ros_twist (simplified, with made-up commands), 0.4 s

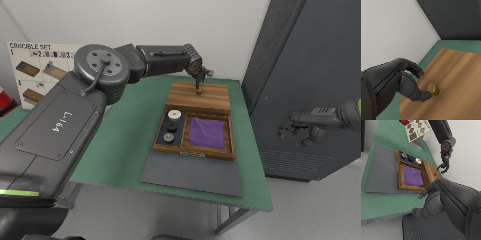R 399 -238 169, 0 0 -100, 64 77 0, 15, tips 13 20 104, 13 59 105, 6 36 62, -8 34 56, -18 33 49. L 732 12 112, 14 -4 -99, -96 25 -14, 42, tips 12 -12 105, 20 -67 106, 5 -67 105, -8 -33 55, -18 -33 50. Base. Camera 134 10 475, 69 11 -72, 15 -99 0

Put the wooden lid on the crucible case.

right_twist: {linear: {x: 0.000, y: 0.000, z: 0.000}, angular: {x: 0.00, y: 0.00, z: 0.00}}
right_gripper: {position: 0.015}
right_thumb: {thumb_x: 0.000, thumb_y: 0.000, thumb_z: 0.000}
right_index: {index_x: 0.000, index_y: 0.000, index_z: 0.000}
right_middle: {middle_x: 0.000, middle_y: 0.000, middle_z: 0.000}
right_ring: {ring_x: 0.000, ring_y: 0.000, ring_z: 0.000}
right_little: {little_x: 0.000, little_y: 0.000, little_z: 0.000}
left_twist: {linear: {x: 0.001, y: -0.002, z: -0.032}, angular: {x: 0.00, y: 0.00, z: 0.00}}
left_gripper: {position: 0.042}
left_thumb: {thumb_x: 0.000, thumb_y: 0.000, thumb_z: 0.000}
left_index: {index_x: 0.000, index_y: 0.000, index_z: 0.000}
left_middle: {middle_x: 0.000, middle_y: 0.000, middle_z: 0.000}
left_ring: {ring_x: 0.000, ring_y: 0.000, ring_z: 0.000}
left_little: {little_x: 0.000, little_y: 0.000, little_z: 0.000}
cmd_vel: {linear: {x: 0.000, y: 0.000}, angular: {z: 0.000}}
